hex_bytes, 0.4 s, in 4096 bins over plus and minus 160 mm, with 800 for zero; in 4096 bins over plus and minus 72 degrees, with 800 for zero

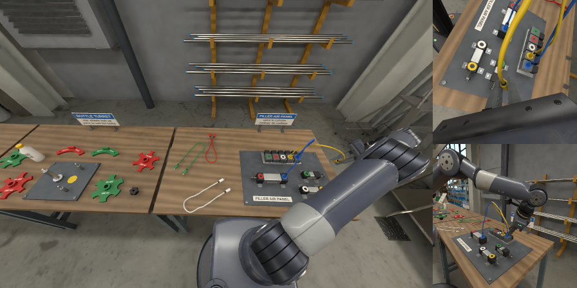R 593 598 394, -56 83 9, -48 -41 78, 13. Base. Head 4 50. Camera 767, 0 77 64, 100 0 0

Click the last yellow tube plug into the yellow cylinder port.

9A55258DE72A882B09FEE800800800800800
